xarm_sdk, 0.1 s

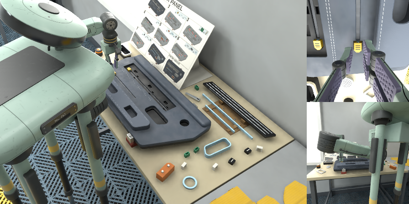R 566 207 927, 0 0 -100, -95 33 0, 18. Base. Camera -319 -746 1903, 57 45 -69, 62 -79 0
arm.set_servo_cartesian([565.9, 206.5, 927.3, -180.0, -0.2, -109.1])
arm.set_gripper_position(130)
base.move(0.0, 0.0, 0.0)

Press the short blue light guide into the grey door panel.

arm.set_servo_cartesian([570.1, 187.2, 933.3, -180.0, -0.3, -109.1])
base.move(0.0, 0.1, 0.0)
